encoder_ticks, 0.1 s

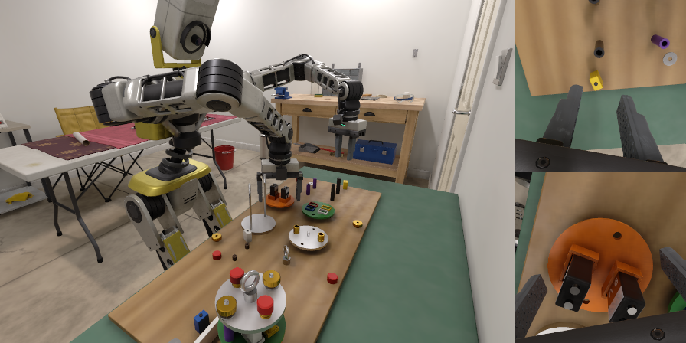R joints 100 -9 -120 92 -79 59 -31, 335 88 38, 0 0 -100, 81 59 0, 110. L joints 115 52 -124 95 -76 75 -70, 470 293 144, 0 0 -100, -95 30 0, 35. Torso joints 377. Base. Camera 704 -578 424, -52 77 -36, 83 55 -2
3188,1951,687,3097,1144,2720,1694,110,3353,2637,637,3131,1183,2900,1249,35,377,0,0,2048

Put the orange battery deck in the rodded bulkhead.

3188,1951,687,3098,1144,2720,1694,70,3353,2637,637,3131,1183,2900,1249,35,377,0,0,2048
